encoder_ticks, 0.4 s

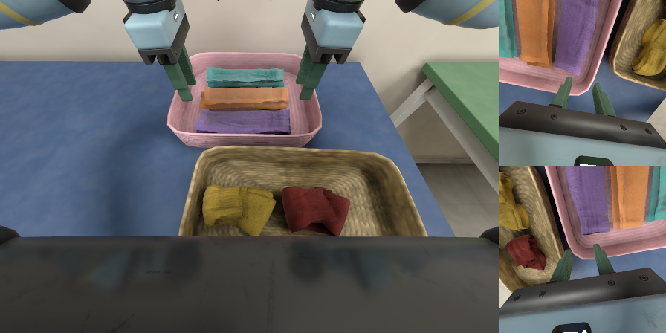R joints 134 29 -78 96 -78 102 -21, 514 -108 163, 0 6 -100, 100 1 0, 39. L joints 135 31 -79 97 103 -102 -20, 512 123 162, 0 -5 -100, -100 -1 0, 39. Torso joints 291. Base. Head 0 61. Camera 214 0 373, 48 0 -88, 0 -100 0
3571,2373,1162,3138,1156,3214,1813,39,3581,2401,1149,3155,3215,887,1816,39,291,0,0,2048,2049,2743

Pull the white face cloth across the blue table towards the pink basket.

3571,2372,1162,3138,1156,3214,1814,39,3581,2402,1149,3156,3215,887,1817,39,291,0,11,2049,2048,2743
